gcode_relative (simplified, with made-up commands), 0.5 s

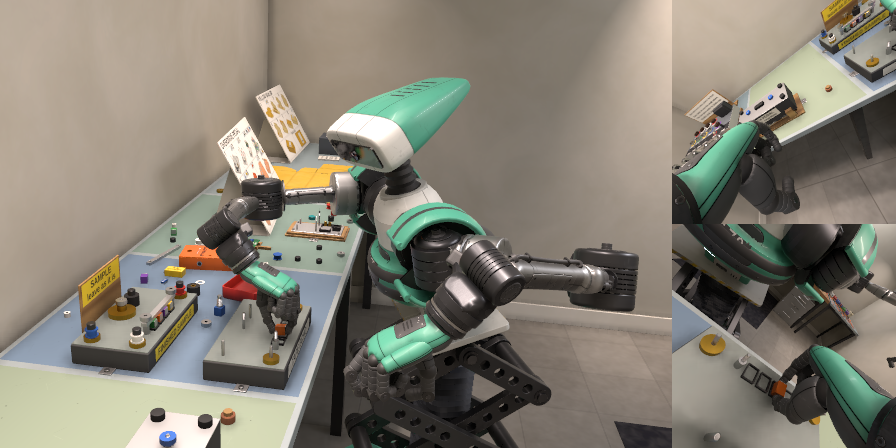R 379 163 61, -6 13 -99, -94 34 10, 7, tips 15 31 124, 15 61 126, 6 45 63, -10 43 56, -22 42 51. L 284 580 167, 1 0 -100, -99 16 -1, 23, tips 16 -20 107, 17 -73 108, 6 -43 74, -10 -40 66, -22 -39 60. Base. Camera 509 1290 663, -19 -93 -33, -98 18 5

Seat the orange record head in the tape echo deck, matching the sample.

T1 G91 G1 X-1.4 Y3.1 Z-4.1 A-6.4 B-2.4 C0.2 S0.0
T1 M100 (thumb) 1.0 -0.3 -0.1
T2 G91 G1 X0.0 Y0.0 Z0.0 A0.0 B0.0 C0.0 S23.0
